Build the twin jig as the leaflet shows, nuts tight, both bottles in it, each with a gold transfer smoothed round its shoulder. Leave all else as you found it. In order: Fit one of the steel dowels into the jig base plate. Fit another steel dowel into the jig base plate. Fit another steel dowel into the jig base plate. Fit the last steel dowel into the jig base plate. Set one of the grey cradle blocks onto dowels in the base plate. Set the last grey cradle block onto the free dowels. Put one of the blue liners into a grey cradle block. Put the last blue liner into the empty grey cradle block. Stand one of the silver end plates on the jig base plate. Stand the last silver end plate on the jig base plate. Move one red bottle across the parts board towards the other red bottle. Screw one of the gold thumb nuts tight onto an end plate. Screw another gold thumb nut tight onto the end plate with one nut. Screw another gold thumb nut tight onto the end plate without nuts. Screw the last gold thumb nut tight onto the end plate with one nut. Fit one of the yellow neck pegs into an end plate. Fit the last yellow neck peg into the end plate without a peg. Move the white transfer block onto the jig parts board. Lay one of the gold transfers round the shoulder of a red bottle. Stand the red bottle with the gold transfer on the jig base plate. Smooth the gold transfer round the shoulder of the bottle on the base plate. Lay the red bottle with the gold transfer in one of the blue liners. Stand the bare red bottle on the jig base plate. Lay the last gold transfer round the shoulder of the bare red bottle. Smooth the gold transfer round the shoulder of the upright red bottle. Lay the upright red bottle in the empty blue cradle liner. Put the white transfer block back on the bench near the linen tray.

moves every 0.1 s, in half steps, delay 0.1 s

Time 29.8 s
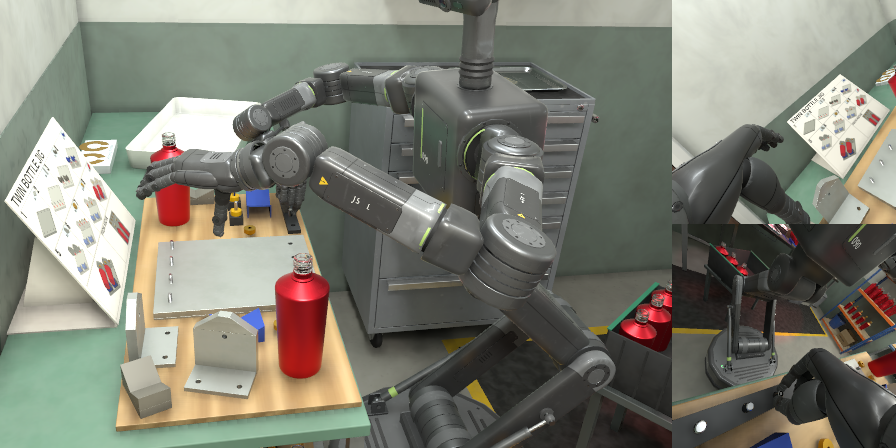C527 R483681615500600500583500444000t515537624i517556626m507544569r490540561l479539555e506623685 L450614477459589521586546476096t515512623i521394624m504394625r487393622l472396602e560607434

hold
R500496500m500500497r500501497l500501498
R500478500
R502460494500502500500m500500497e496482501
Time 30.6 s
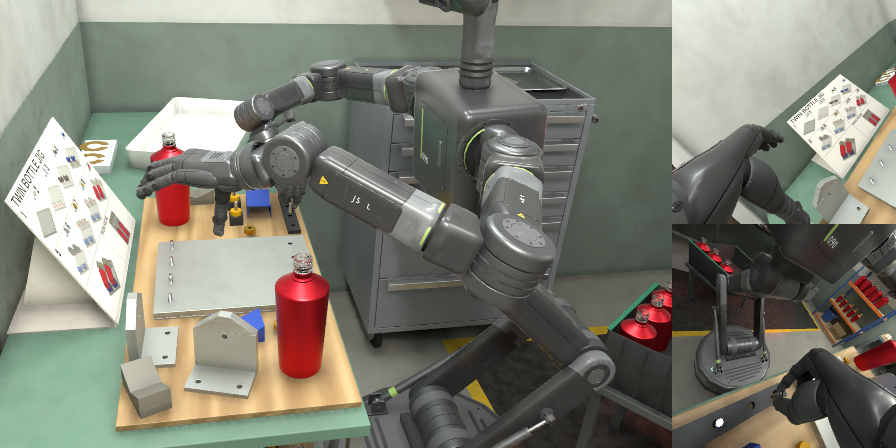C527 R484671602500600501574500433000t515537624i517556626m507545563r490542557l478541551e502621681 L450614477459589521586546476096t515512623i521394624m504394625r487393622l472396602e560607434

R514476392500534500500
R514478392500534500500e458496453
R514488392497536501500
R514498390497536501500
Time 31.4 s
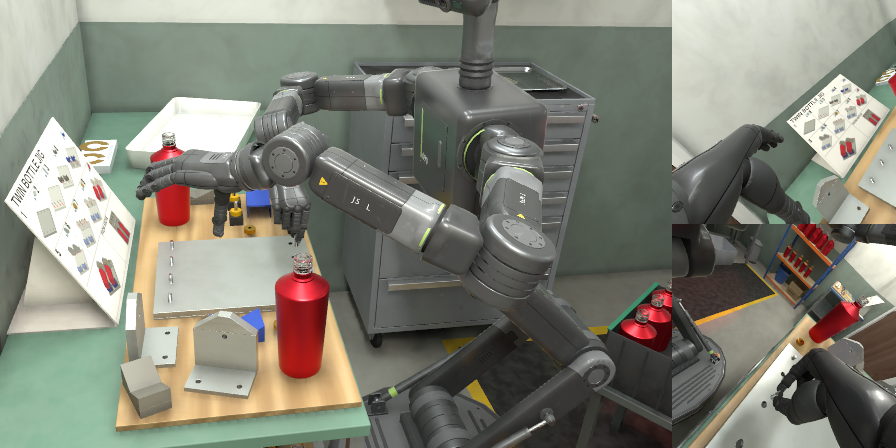C527 R489670556501600501531501405000t515537624i517556626m507545563r490543556l478542550e484623654 L450614477459589521586546476096t515512623i521394624m504394625r487393622l472396602e560607434

R509514429497524501500t503515494m500500499r500501500
R506514455499516504500
R503510480499508502500
R503504492
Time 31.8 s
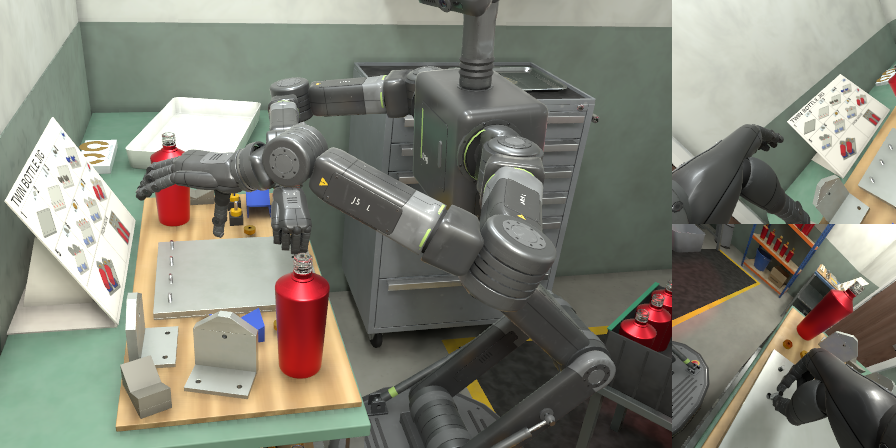C527 R491673544500600501519501402000t516537624i517556626m507545562r490543556l478542550e481624645 L450614477459589521586546476096t515512623i521394624m504394625r487393622l472396602e560607434

hold
hold
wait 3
R499508502
R501518503497502501500
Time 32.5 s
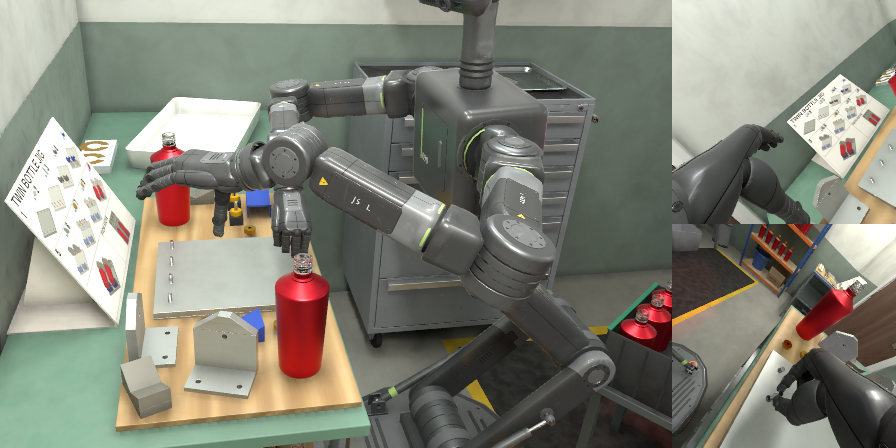C527 R491674544500600501519500402000t516537624i517556626m507545562r490543556l478542550e481624645 L450614477459589521586546476096t515512623i521394624m504394625r487393622l472396602e560607434

R501520503
R501514503500500500500
hold
R501500503
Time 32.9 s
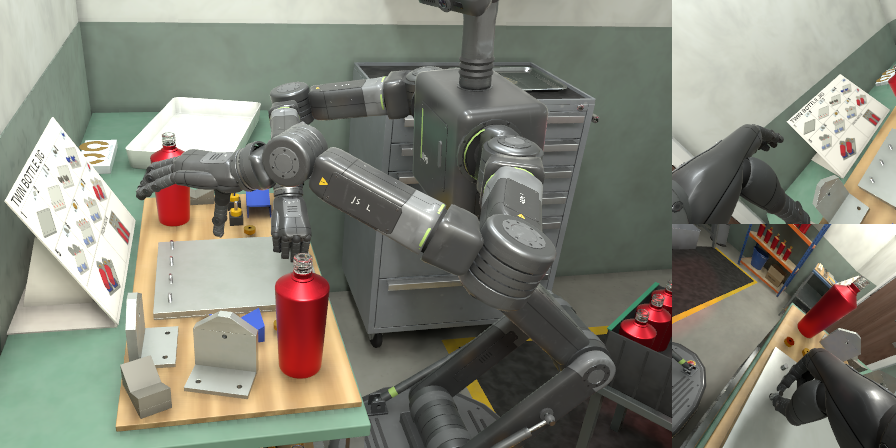C527 R491677544500600500519500402000t516537624i517556626m507545562r490543556l478542550e482626645 L450614477459589521586546476096t515512623i521394624m504394625r487393622l472396602e560607434

hold
hold
hold
R501506503
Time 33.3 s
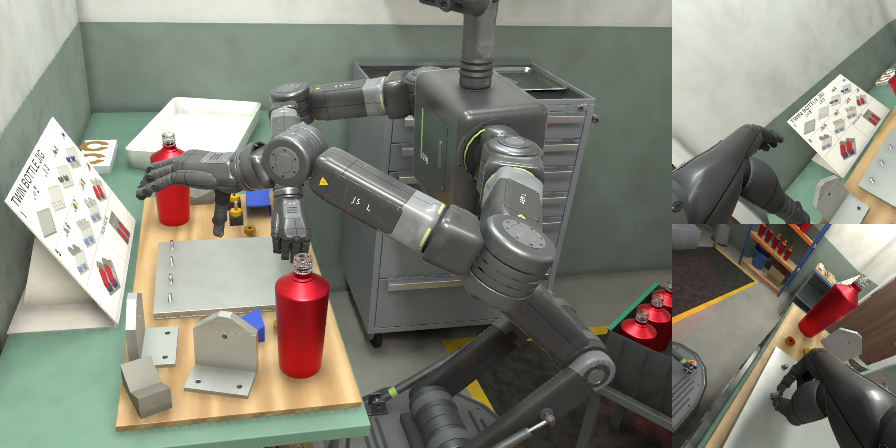C527 R491678544500600500519500402000t516537624i517556626m507545562r490543556l478542550e482626645 L450614477459589521586546476096t515512623i521394624m504394625r487393622l472396602e560607434

R501512503
hold
hold
hold
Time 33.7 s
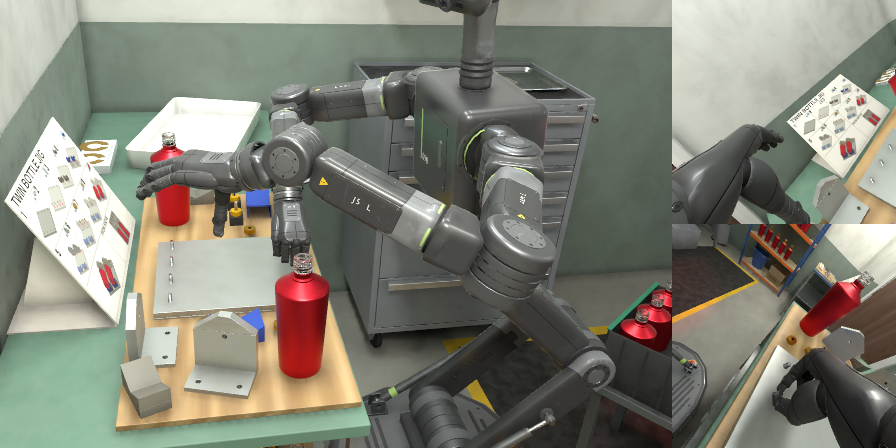C527 R491679544500600500519500402000t516537624i517556626m507545562r490543556l478542550e482627645 L450614477459589521586546476096t515512623i521394624m504394625r487393622l472396602e560607434

Rt501507498i501491497
R501496503t499500500i500499500
Rt500499500i500501500
R501494503t500499500i500502500
R502486501t500498500
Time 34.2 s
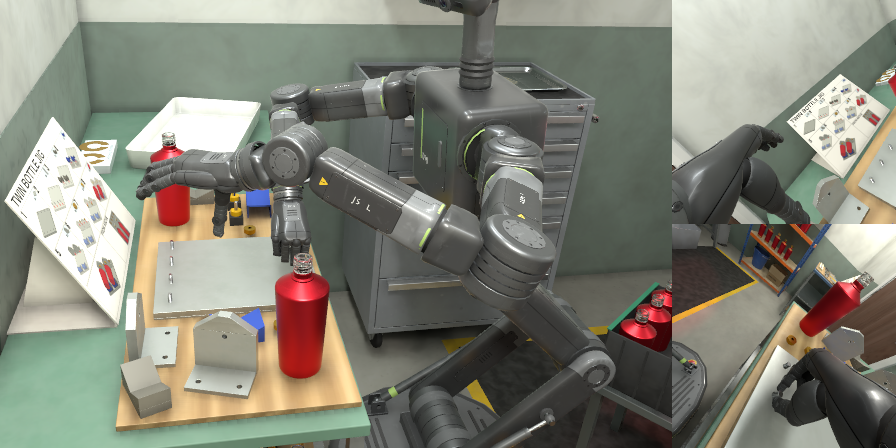C527 R491679544500600500519500402002t516535624i517558626m507545562r490543556l478542550e482627645 L450614477459589521586546476096t515512623i521394624m504394625r487393622l472396602e560607434

R502476501i500502500
R502474501t500494500i499506500m500499504r500498503l501498502
R501478503t500496500i499506499r500499503l500498505
R501486503m500499508r500498506l500499504
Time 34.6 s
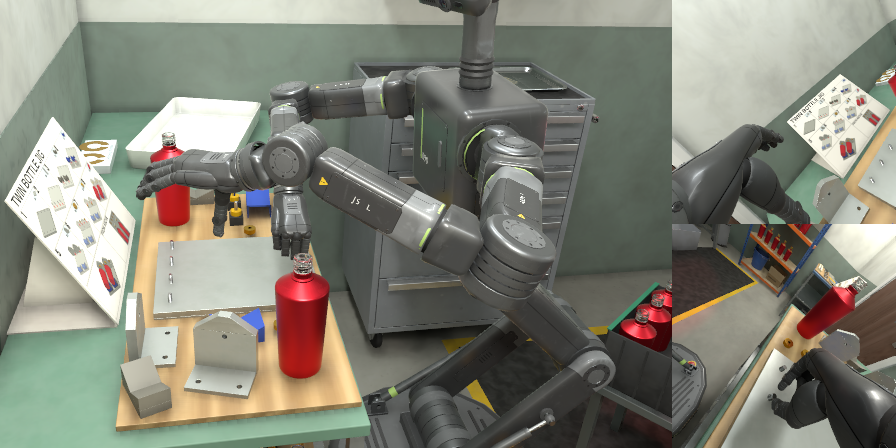C527 R491674544500600500519500402009t515530624i516563626m507544565r490542558l478540553e481625645 L450614477459589521586546476096t515512623i521394624m504394625r487393622l472396602e560607435

Ri499501500m500500504r500500504l500499506
Rr500499502
Rm499500502r500500502l501500504
R501498504
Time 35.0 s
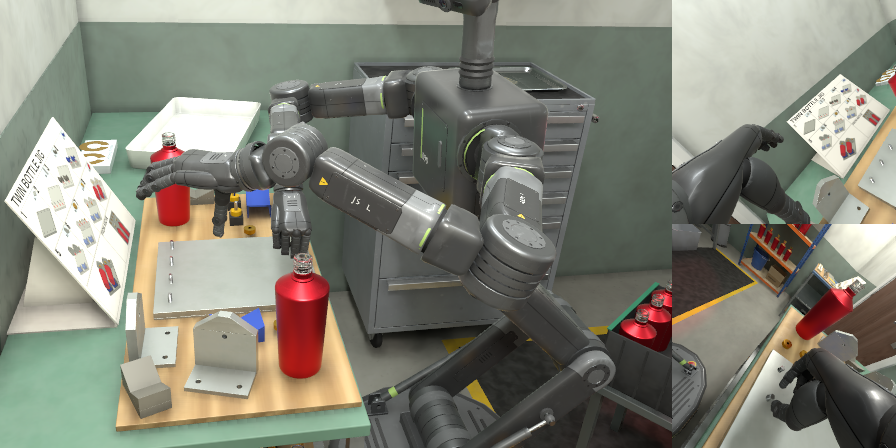C527 R491674544500600500519500402010t515530624i515565626m507544570r490541563l478539559e481625645 L450614477459589521586546476096t515512623i521394624m504394625r487393622l472396602e560607434

R499494521500496500500r500500502
R497492544500492500500m500500502r500500502
R493494572499488502500m500500502
R491498590500484500500m500500502r500499501
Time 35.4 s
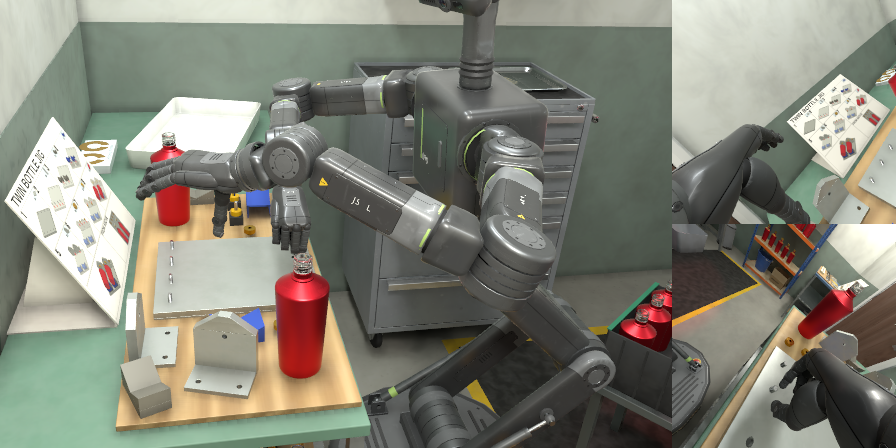C527 R490673552500600500524500403009t515530624i515565626m506543572r490541565l479539560e484624653 L450614477459589521586546476096t515512623i521394624m504394625r487393622l472396602e560607434

R488498602500482500500m500500502r500499501e538490584
R488498604500482500500e543488581
R488498604500480500500e548490579
R487498606501480498500e551490572
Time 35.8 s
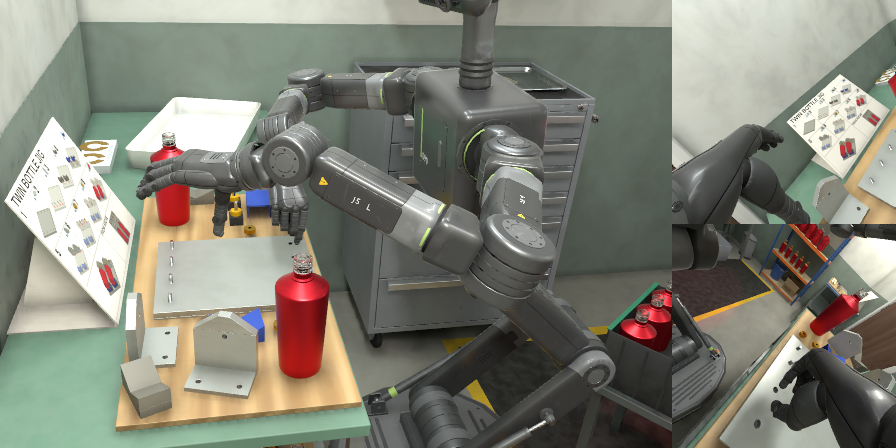C527 R487673574499600500537500407009t515530624i515564626m506543574r490540566l479539560e493622671 L450614477459589521586546476096t515512623i521394624m504394625r487393622l472396602e560607434

R487498606501480498500
R487498606500480500500
R490498605502480501500
R488498604502482501500
